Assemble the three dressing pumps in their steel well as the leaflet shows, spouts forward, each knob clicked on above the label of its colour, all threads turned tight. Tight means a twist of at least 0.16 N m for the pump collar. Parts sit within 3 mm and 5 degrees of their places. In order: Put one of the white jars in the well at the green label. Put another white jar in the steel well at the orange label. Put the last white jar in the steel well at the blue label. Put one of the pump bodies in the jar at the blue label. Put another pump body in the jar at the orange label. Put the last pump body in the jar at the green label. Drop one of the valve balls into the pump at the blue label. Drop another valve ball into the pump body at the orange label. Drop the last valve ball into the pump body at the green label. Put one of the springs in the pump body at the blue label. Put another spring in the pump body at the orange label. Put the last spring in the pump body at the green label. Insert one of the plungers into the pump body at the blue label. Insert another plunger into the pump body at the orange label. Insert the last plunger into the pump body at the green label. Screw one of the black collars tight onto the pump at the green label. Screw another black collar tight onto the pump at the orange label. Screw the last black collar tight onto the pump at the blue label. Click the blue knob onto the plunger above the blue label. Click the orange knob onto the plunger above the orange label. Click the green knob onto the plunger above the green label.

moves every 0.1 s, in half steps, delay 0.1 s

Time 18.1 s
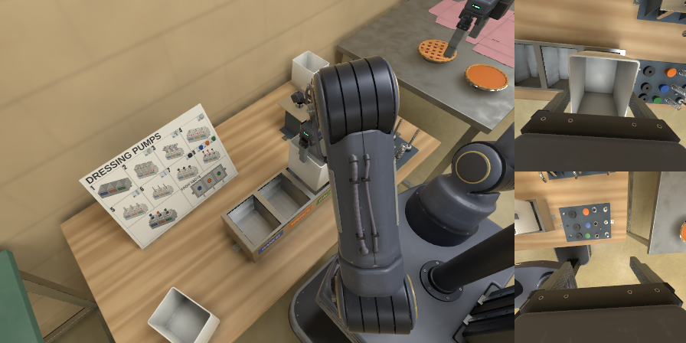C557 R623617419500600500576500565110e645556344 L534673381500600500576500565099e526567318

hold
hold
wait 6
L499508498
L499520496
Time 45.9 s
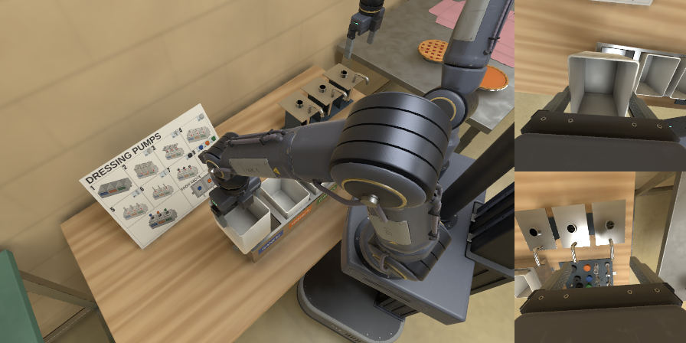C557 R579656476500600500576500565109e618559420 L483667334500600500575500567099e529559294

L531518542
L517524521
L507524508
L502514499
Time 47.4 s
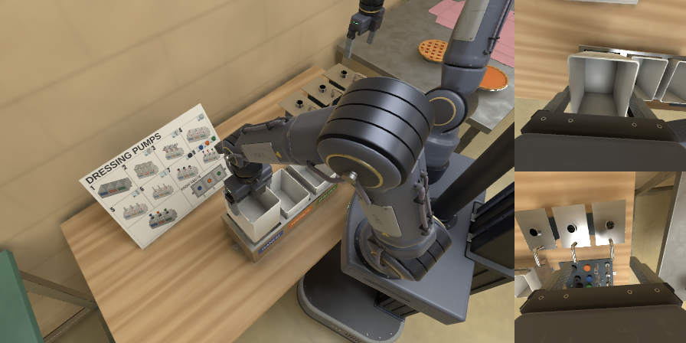C557 R579656476500600500576500565109e618559420 L487673340500600500575500566099e527560299

L502518499
L502522499
L502518499
hold
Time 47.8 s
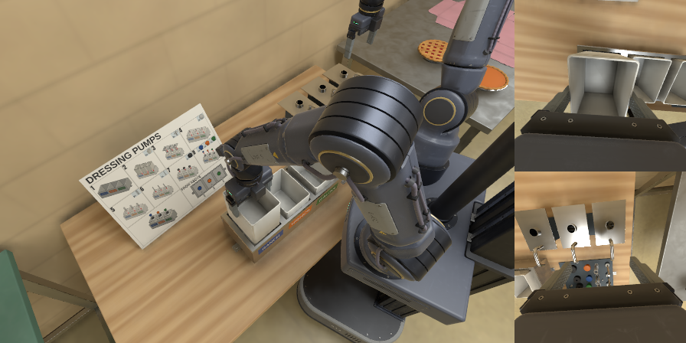C557 R579656476500600500576500565109e618559420 L487677341500600500576500565099e524562301

L501502497
L501498497502500499500
hold
hold
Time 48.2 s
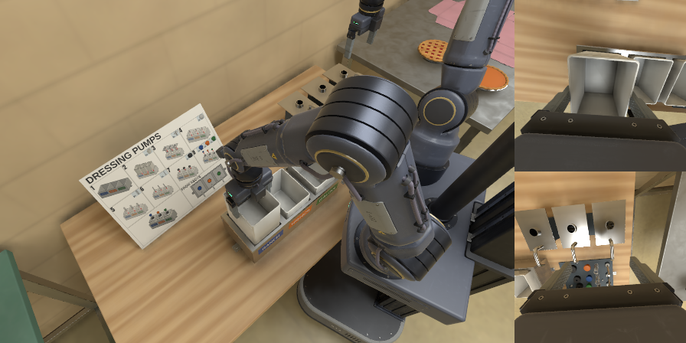C557 R579656476500600500576500565109e618559420 L487678340500600500576500565099e524562301

L502512499
L502528499e486510525
L501550497
L502562499
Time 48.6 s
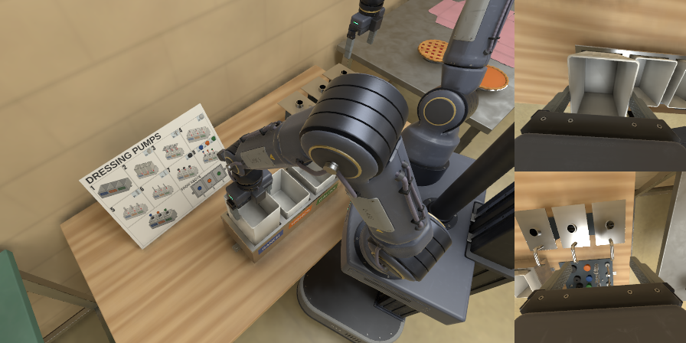C557 R579656476500600500576500565109e618559420 L487684340500600500576500565099e521564305

L501568497
L502564499
L502550499
L502534499
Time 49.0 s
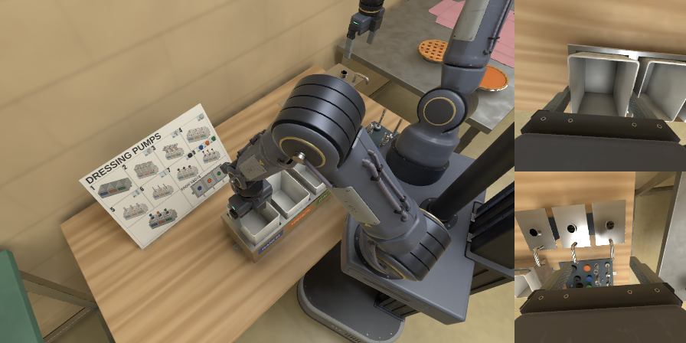C557 R579656476500600500576500565109e618559420 L487697341500600500576500565099e513570313

L501522497
L501516497
L501508497
hold
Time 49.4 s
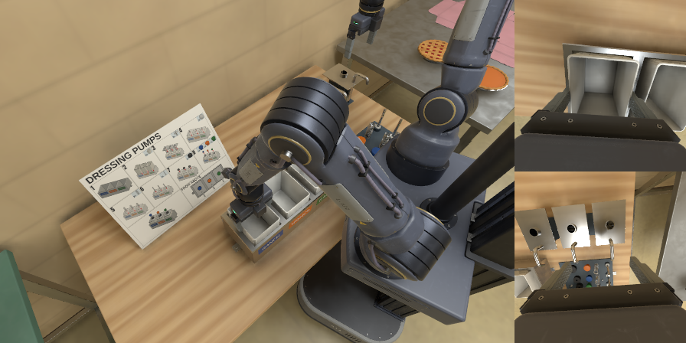C557 R579656476500600500576500565109e618559420 L487701340500600500576500565099e511572315

hold
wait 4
L502498499500500500510
hold
hold
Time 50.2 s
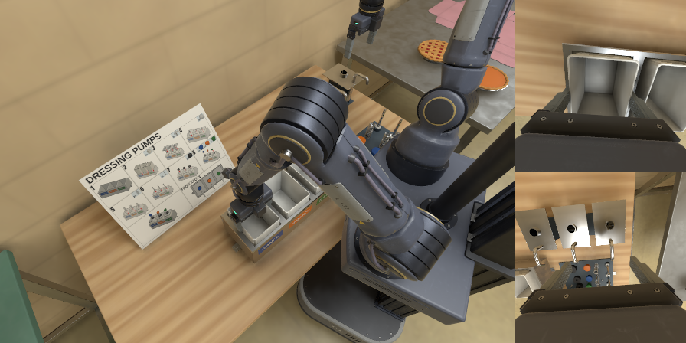C557 R579656476500600500576500565109e618559420 L487701340500600500576500565099e511572315

hold
hold
L501500497
hold
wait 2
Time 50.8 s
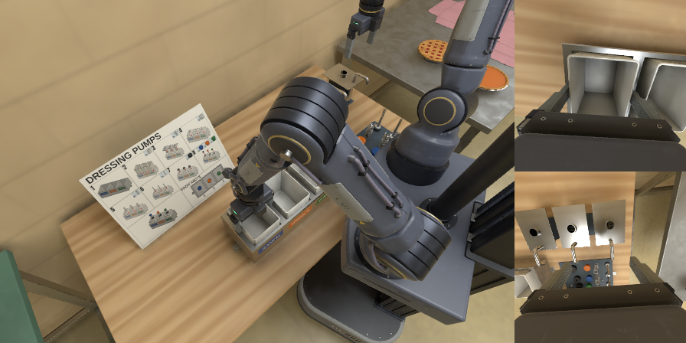C557 R579656476500600500576500565109e618559420 L487701340500600500576500565109e511573315

R488506492 L501480497
R473518485 L499456498
R453532473 L500428496
R435544465 L498408488
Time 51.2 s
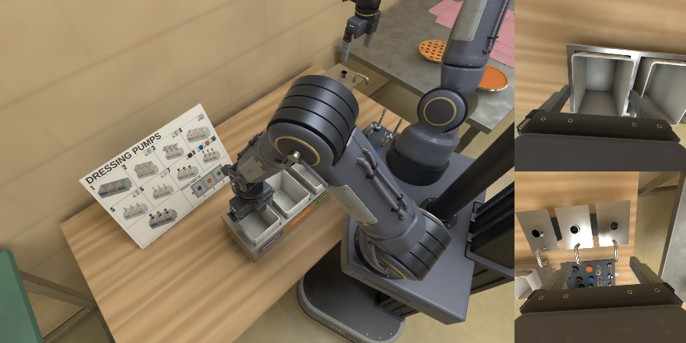C557 R575659475500600500576500565109e616560420 L487695340500600500576500565109e513570313

R420552458 L492406469
R409554454501498502500 L485414444
R401556448 L478426421
R401552448 L475442407
